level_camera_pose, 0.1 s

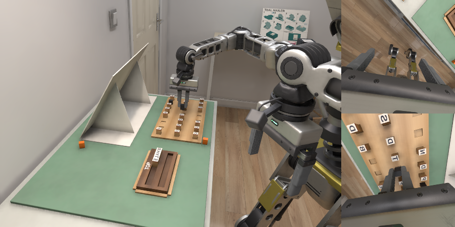R 67 495 954, 0 100 0, -98 0 19, 17. L 209 332 385, 0 100 0, -33 0 95, 110. Base. Camera 570, 2 49 87, 100 -3 0
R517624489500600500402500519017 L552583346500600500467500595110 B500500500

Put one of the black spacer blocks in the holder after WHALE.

R514621478500600500402500519000
